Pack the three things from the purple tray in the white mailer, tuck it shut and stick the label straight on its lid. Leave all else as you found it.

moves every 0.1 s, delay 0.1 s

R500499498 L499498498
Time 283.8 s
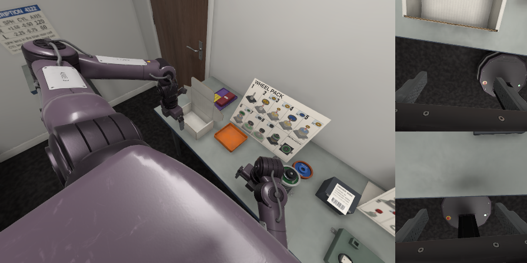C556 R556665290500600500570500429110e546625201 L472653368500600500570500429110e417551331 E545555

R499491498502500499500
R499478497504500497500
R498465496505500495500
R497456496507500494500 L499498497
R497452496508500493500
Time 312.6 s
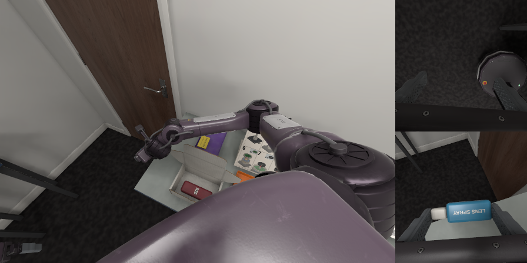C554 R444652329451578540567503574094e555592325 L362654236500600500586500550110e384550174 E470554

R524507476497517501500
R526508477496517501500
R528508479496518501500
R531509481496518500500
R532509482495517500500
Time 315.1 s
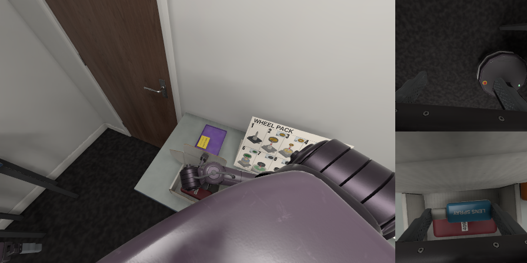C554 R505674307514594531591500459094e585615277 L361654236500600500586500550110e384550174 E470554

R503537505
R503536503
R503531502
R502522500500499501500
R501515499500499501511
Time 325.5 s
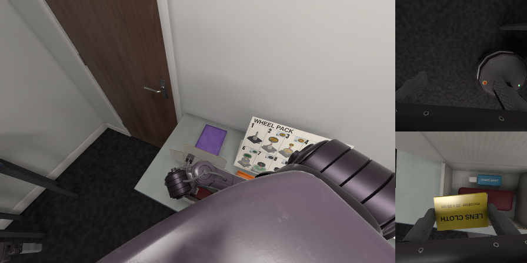C554 R491665297503596529595506469083e577620267 L361654236500600500586500550110e384550174 E470554

R521522496495509497500
R512512499498505498500
hold
R501499500500500500500
hold
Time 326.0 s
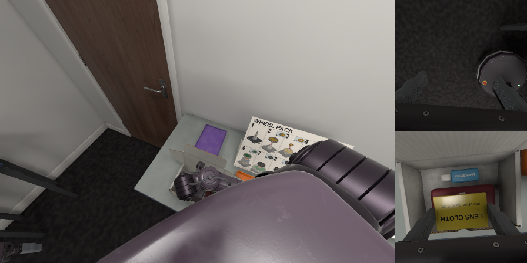C554 R499673295510597522591500459083e579620265 L361654236500600500586500550110e384550174 E470554

R502501500
R503511504
R505523507500500501500
R505529508
R504529506
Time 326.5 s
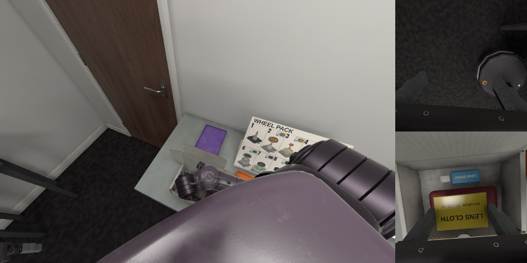C554 R500680297510597522591500459083e581618271 L361654236500600500586500550110e384550174 E470554

R503523503
R502516500500500500513
R501507499
hold
hold
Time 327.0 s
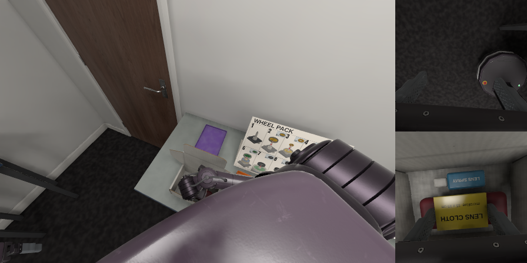C554 R500689298510597522591500459087e581617277 L361654236500600500586500550110e384550174 E470554

hold
R501500500
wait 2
R500486497 L509498508505505499460e498479507
R499471496500499501475 L516497516509511497460e498470509
R499464496500498501500 L519497520511513497460e500482504
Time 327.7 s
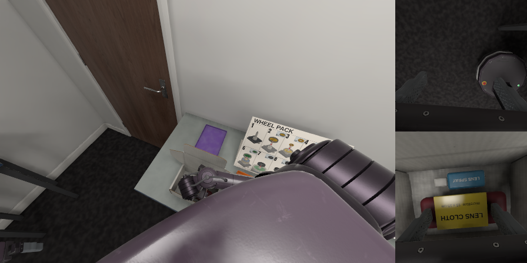C554 R500685297509597522591500459096e581618272 L364654238502600504589496545110e384543176 E470554

R498464497501496501460e493506473 L522499522512513496500
R494471499503491502460e494504488 L522499523512513496460
R490480503504487503460e499500506 L522501523512513496460
R487485506505484503467 L522501524512514496467
R485488506505483503500 L522500523511514497500
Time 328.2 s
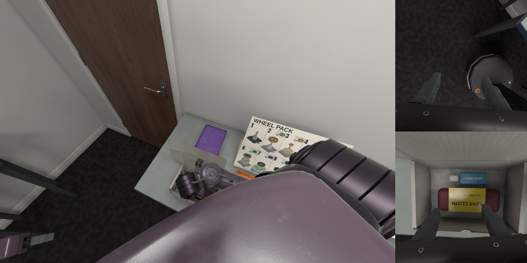C554 R496669298502596527597506474056e580619270 L375654251513596524597482519051e384544176 E470554

R485490505505483504500 L522499522511513498500
R485490503505483504500 L522500520511513497500
R485489503505483504500 L522499519511514497500
R484488503504483504500 L521499517511514498500e505531495
R485488503504482504500 L520498516510515499500e504526499
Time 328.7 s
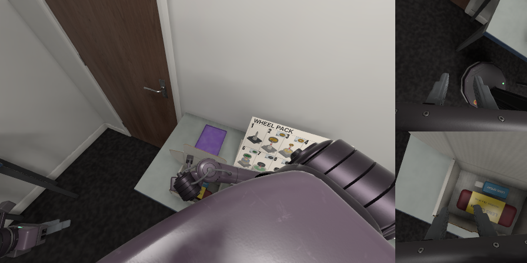C554 R486663300485593534599513508041e580616284 L386654263526588539596476489040e385559172 E470554

R485488502505482504500 L520497514509515499500
R486487503505483503500 L519495512509515499500
R486486503504483503500 L518494509508516500500
R487484502504483503500 L516491505507516500500
R488483502504483504500 L515488502506516501500
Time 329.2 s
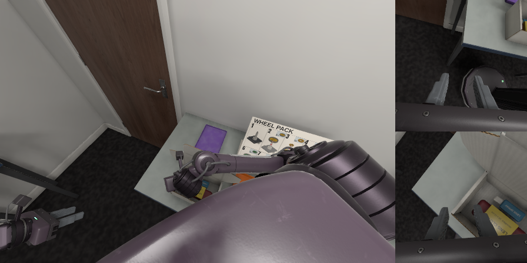C554 R478657301469589535591517539041e579611297 L395653269539582543589479460040e386567172 E470554

R489482502504482504500e500483525 L514485501506517501500
R491481504504482503500e500485520 L515481502506517501500
R493480505503482503500 L515479506506516501500
R495479506503483503500 L517479509507516500500
R496477506504483503500 L520482514509516499500
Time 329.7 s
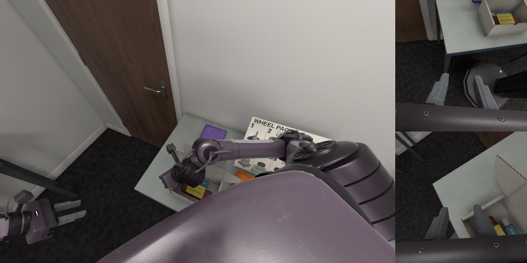C554 R472646304452583527569517570041e580601309 L403643272551577538570488430040e386571176 E470554

R498476507504482503500 L520486517510514499500
R501476509503482503500 L519494517509513499500
R503476511503483503500 L516500515508511499500
R505475513503482503500 L510502508505506499500
R507475513503482503500 L504501501
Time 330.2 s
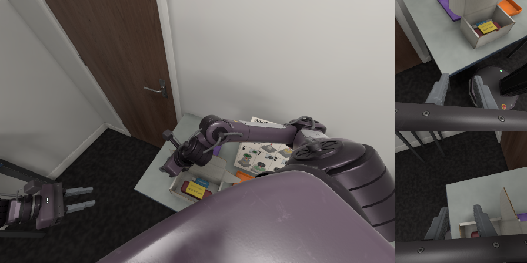C554 R471633309441579514541515590041e587590314 L412639281562570536551499414040e386580184 E470554

R509475514502483504500 L502499499
R510475516502482504500
R512476518503482503500
R513477519503482503500
R514479521502482503500
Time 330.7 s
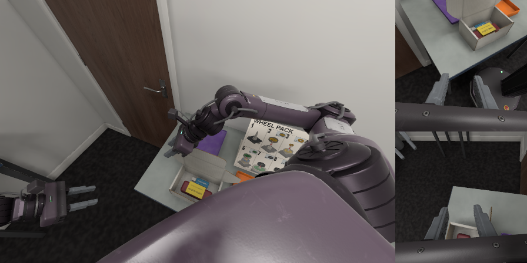C554 R476619318434575496507511599041e595577315 L412639281562570536550500414040e386580184 E470554

R516480521502482503500
R517480521502483503500
R517481522502483504500
R517484521502482504500
R517487520503482503500e491491511
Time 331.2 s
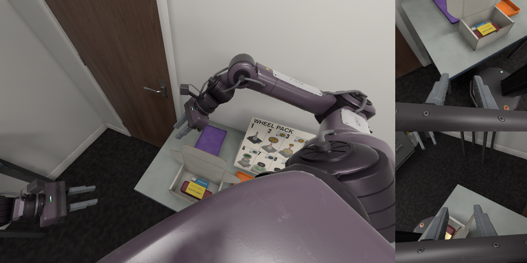C554 R484609331434572477473506596041e597571317 L412639281562570536550500414040e386580184 E470554

R515490518503483503500e490489512
R512493514502485503500e489490512
R507496507501491502500e491497508
Re495500504
hold
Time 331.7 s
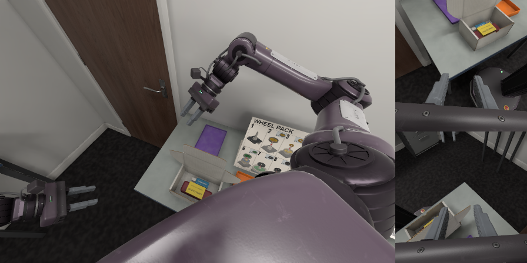C554 R490605338438569463450501586041e594567320 L412639281562570536550500414040e386580183 E470554

hold
hold
hold
R500500499
L501499498
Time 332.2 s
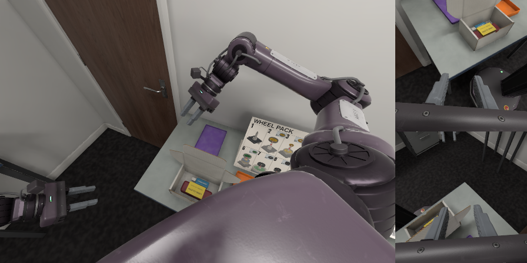C554 R490605338438570463450501586041e593567321 L412639281562570536550500414040e386580184 E470554

hold
R501500498
hold
hold
B500501498
B499504491
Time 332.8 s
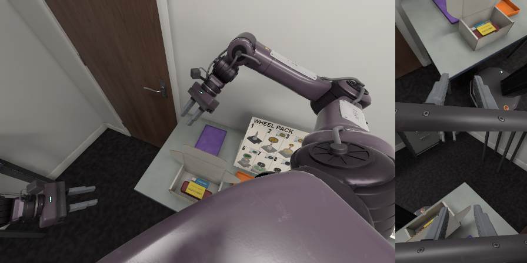C554 R490605338438570464450501587041e594567320 L412639280562570536550500414040e385579183 E470554

B498509481
B498513471
B497517462
B496521453
B496525445
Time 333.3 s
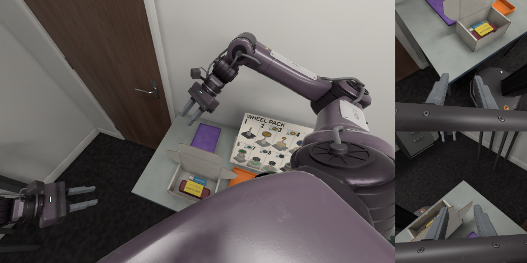C554 R490605338438570463450501586041e594567317 L412639280562570536550500414040e384579184 E470554

B496528438
B496531433
B495533428
B495534424
L500500498 B495535422
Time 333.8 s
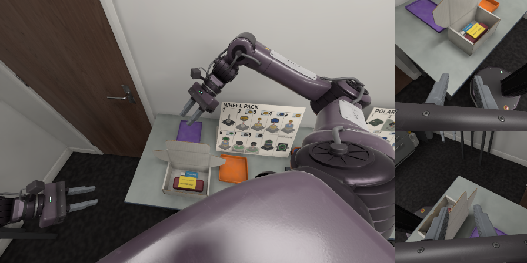C554 R490605338438570463450501586041e595567317 L412639280562570536550500414040e383579186 E470554

B496536421
B496536422
B495535424
B495533426
B496531430
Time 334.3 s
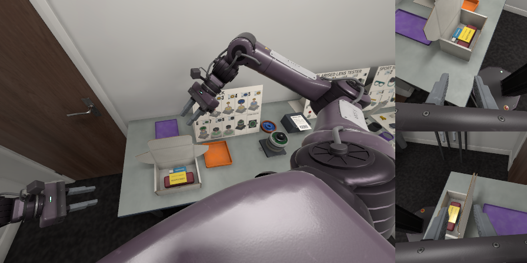C554 R490605338438570464450501587041e593567321 L412639280562570536550500414040e386580184 E470554

B496529436
B496526442
B496523449
B497519458
B497515467
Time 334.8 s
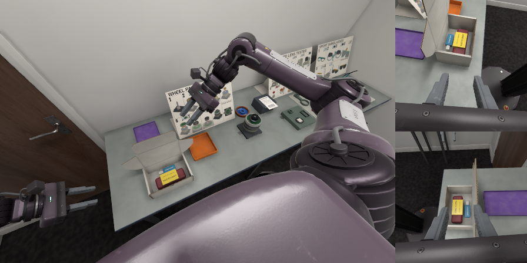C554 R490605338438570464450501587041e594567321 L412639280562570536550500414040e386580184 E470554

B498511476
B499506486
hold
hold
hold
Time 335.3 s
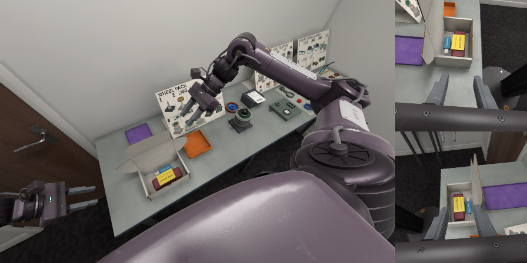C554 R490605338438570464450501587041e594567321 L412639280562569536550500414040e386579184 E470554

hold
hold
hold
hold
hold
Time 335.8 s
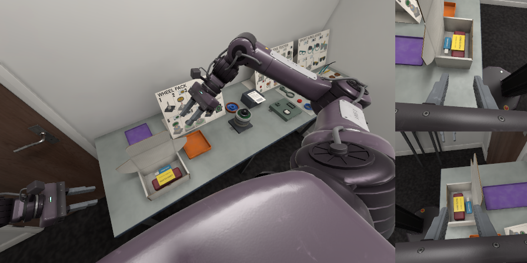C554 R490605338438570464450501587041e594567321 L412639280562570536550500414040e386579183 E470554

hold
R502510504e498498502 L498502507e498504511
R502523509e497500502 L495506517e497508521
R503534514 L494511527e498513531
R503542516 L494516533e499513537
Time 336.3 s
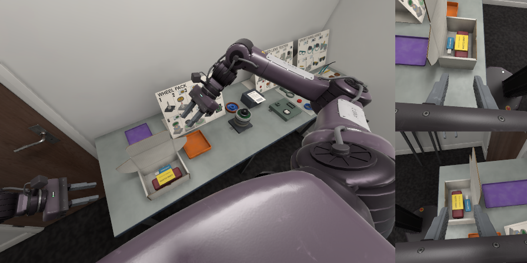C554 R490614342438570463450501586041e592567322 L410642288562569536550500414040e385582191 E470554

R504545518 L494516536e499510541
R506544518 L493512534e499504540
R507543517501500501500 L496510526e500502532
R506542515 L500508516
R503534510 L501505506
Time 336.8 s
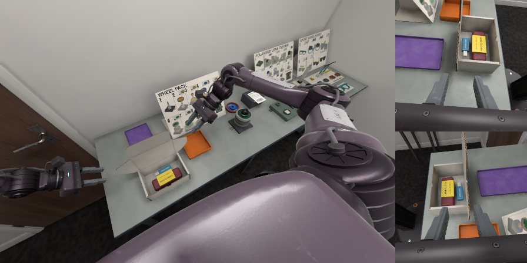C554 R493639351438569463449500586041e586574322 L407649303562569536550499413040e385585208 E470554

R500524506
R499513502 L500499498
hold
hold
hold
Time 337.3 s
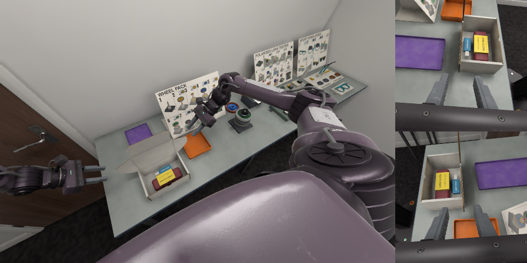C554 R493646354438569463449500586041e583577324 L407650304562570536550500414040e385585209 E470554

R495506496 L507506503
R489513493 L513513507
R485517491 L516518509
R485517491 L516518509
R486516491 L516517508
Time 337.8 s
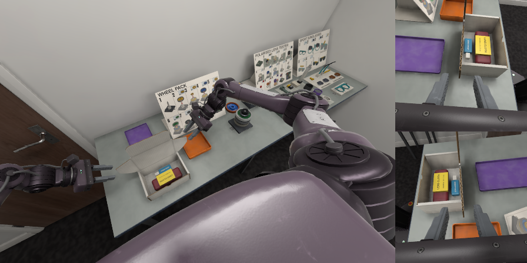C554 R487653351438569463449500586041e580581324 L414657308562570536550500414040e387590212 E470554

R487515491501501500500 L515515508
R489513492 L513513506
R491509493 L510510504
R496505496 L505505502
R499501497 L502501500501500500500
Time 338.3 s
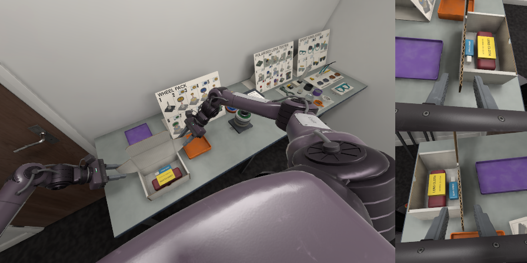C554 R481659348438569464450500587041e576584323 L419663311562570536550500414040e390593216 E470554

hold
R501499498500500500460 L500499498500500500460
hold
R500499499
L501499499
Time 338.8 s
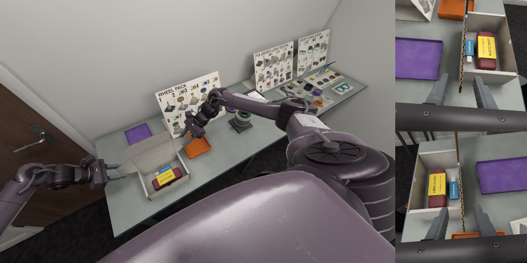C554 R482659348438569464450500587040e576584323 L419664311562569536550500414038e390593216 E470554

hold
hold
hold
hold
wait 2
R502499497500504500500 L502499497500495500500
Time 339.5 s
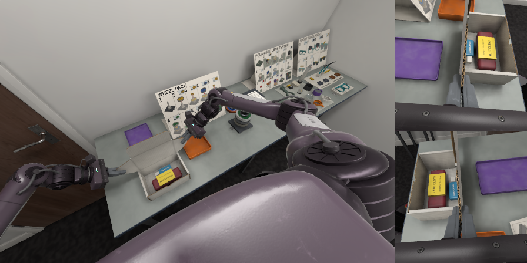C554 R481659348438569464450500587002e576584323 L419664311562569536550500414002e390593216 E470554

R502499495500509500500 L503499495500490500500
R503499493500514500500 L505499493500486500500
R503500492500516500500 L506500492500484500500
R503500492500517500500 L506500492501483500500
R502500493500518500500 L506500493500482500500
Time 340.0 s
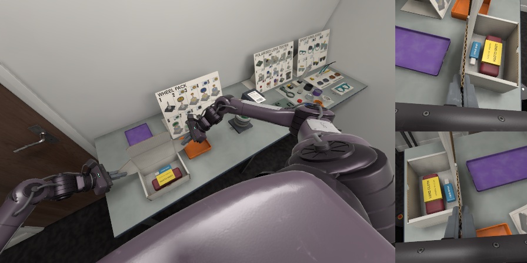C554 R482659345430569481474500596002e588585316 L421664309550569551571501430002e391596201 E470554

R501500493500518500500 L506499495500482500500
R501500493500518499500 L507500495500482500500
R500500493500518500500 L507500495500482500500
R500500492500517500500 L508500495501483500500
R500500492501517500500 L508500496501483500500
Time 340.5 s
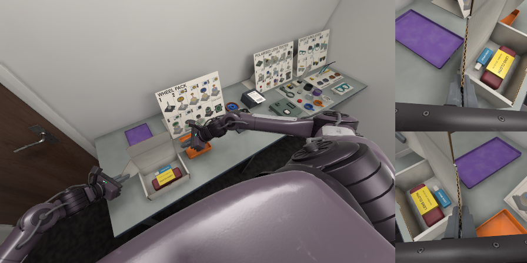C554 R483659342428569507508499600002e598584309 L425664306530569566591501458002e395597188 E470554

R499500492501517500500 L509500497501483500500
R499500492501517500500e503503494 L509500497501483500500
R498500492501517501500 L509500497502483500500
R498501492501517501500 L509500498502483501500
R498501492501517501500 L509500498502483501500
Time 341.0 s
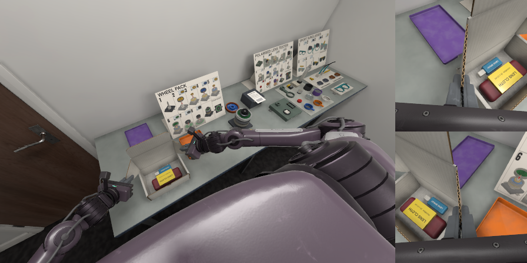C554 R482659338434568532541498591002e600587304 L429664305505568573600502491002e402602181 E470554

R498501492502517502500 L510501498503483501500
R497501492503517502500 L510501498504484501500
R497501491503516503500 L510501499505484501500
R497501491503516504500 L509502499505484501500
R496502492503516504500 L509502500506484501500
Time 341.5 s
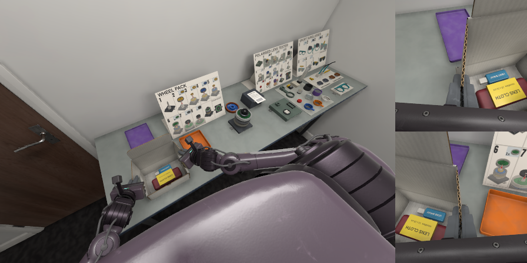C554 R481660334445563555569497572002e596599296 L434665305479563575597503524002e416612181 E470554

R496502492504516505500 L509503500506484501500
R497503492505516506500e475529482 L509504500507484501500
R497503492505515506500 L509504499508485501500
R499504492507511507500 L507505498510489503500
R501506491510507508500 L506507496512493505500
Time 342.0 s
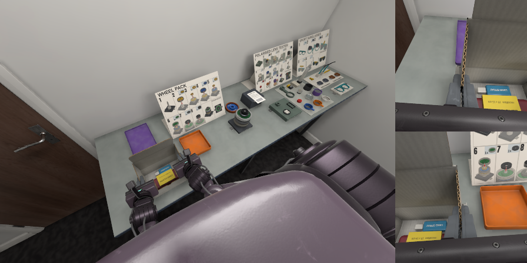C554 R479662330457551575587500550002e583613285 L438667305456551574586500551002e434622187 E470554

R503508491513503509500 L505509494514496507500e511503504
R504509491515501509500 L504510494515499508500
R504510492515501509500 L503511495515500509500
R504510492515501508500 L502511495515500509500
R503509494513500507500 L502510496512500507500
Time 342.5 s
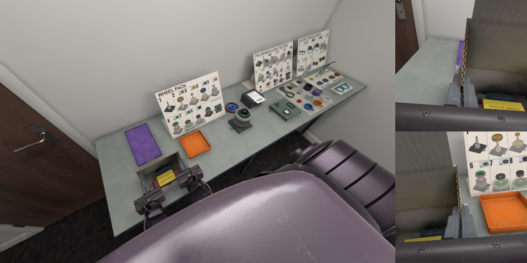C554 R481668326453521586588502547002e577619277 L440673303448520583585498553002e441624191 E470554

R502507495509500505522e490507484 L502508497509500505500
R501503497505500503500e495504487 L501504498505500503500
hold
hold
R500500499
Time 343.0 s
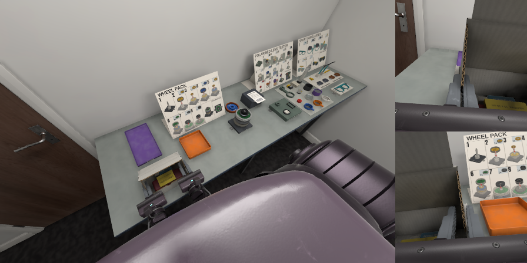C554 R482670325452510587588502548024e574621272 L440675302448510585585498553002e444624193 E470554

L501500499
L501500499
hold
hold
R507498486e507499487
R514496474500500499540e516496474
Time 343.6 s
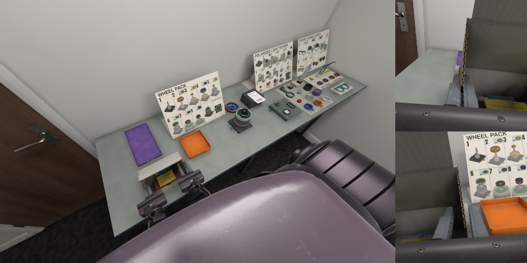C554 R483670323452511587588502548024e576620270 L440675302448510585585498553002e445624193 E470554

R518490468500499497540e523492472
R519484471500498494540e527487477
R516481481500496489540e529484488
R513480492501495485538
R512481499501495483500
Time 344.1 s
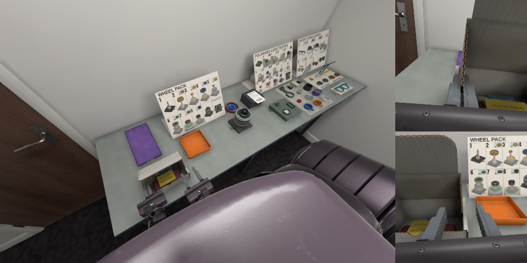C554 R491661312450519585584488552063e590613262 L440675302448510585585498553002e444625194 E470554

R511483503500495482500
R509483508500495482500
R508483511501495482500
R507482515502494483500
R506482518502494483500
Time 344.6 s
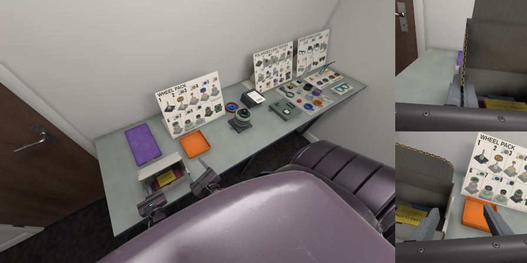C554 R497652317451535580569460560072e600605271 L440675302448510584585498553002e444625193 E470554

R504481521502494482500
R501480523502494482500
R497479525502493483500
R493479525502493484500
R487479524502492484500
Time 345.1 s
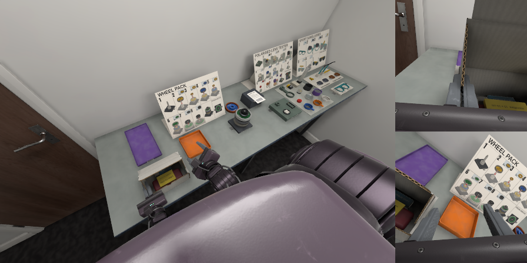C554 R497642329454547575547441565072e602600280 L440675302448510584585498553002e444624193 E470554

R481479521502491484500
R476481514501491484500e480511519
R472483507500490484500
R470486501499490484500
R469489494499490485500
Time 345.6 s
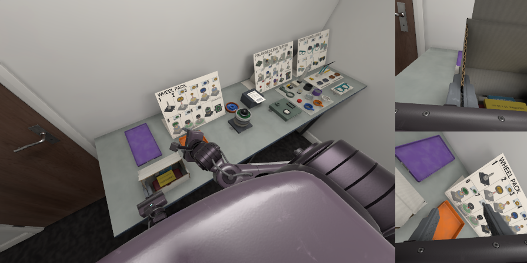C554 R485632337458560569514430570072e594603291 L440675302448510584585498553002e444624193 E470554

R468492487498489485500e459506534
R469495483497489485500e460497538
R472497480496489485500e462497530
R474498475496489485500
R477501472496489485500
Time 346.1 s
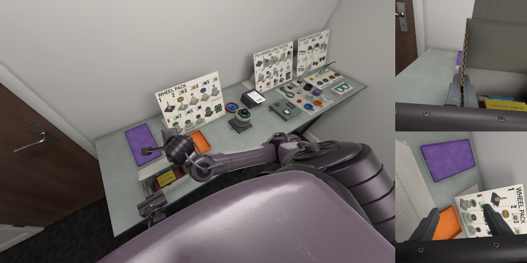C554 R467630328465576555475436572072e568606310 L440675302448510585585498553002e445624193 E470554

R483505470496490486500
R494510473496493490500
R503513477495497494500
R509517480493499495500
R510518482492500495500
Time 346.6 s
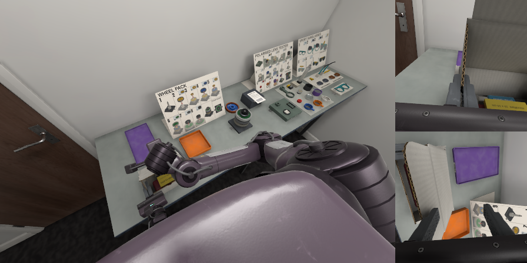C554 R464636315475586545457449574072e560609308 L441675302448510585585498553002e445624193 E470554

R509521485491500495500
R508524487491500495500
R506525490491500495500 L499499500499499499500
R503526494492500495500
R502527497492500495500e491514473
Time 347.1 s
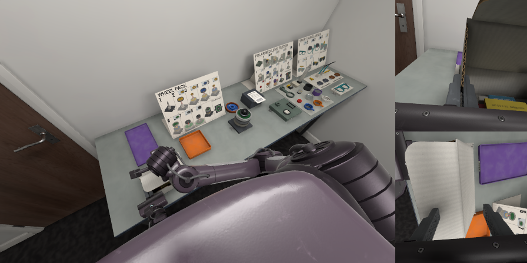C554 R467648310482594530453465581071e560618295 L441675302448509585585498552002e445625193 E470554

R501526500492500495500
R499525503492500495500
R498525505492500495500
R496524508493500495500
R495521510494500495500
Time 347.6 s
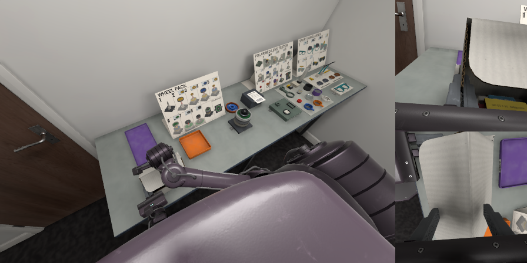C554 R466661313491599515450483585072e551624281 L440675302448511585585498553002e445625193 E470554

R495516510495500497500
R496511508497501498500
R498511507497501498500
R499510506497500498500 L502498500501500500514
R500508504
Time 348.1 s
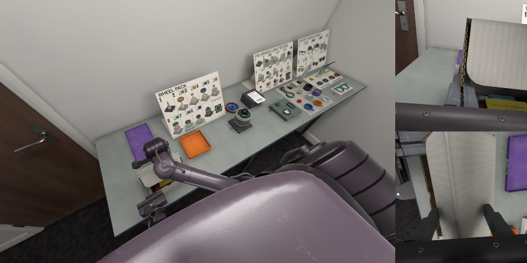C554 R463666316496600507450492586072e545624278 L440675302447511584585498553002e445625193 E470554

hold
hold
R502503500
hold
hold
hold
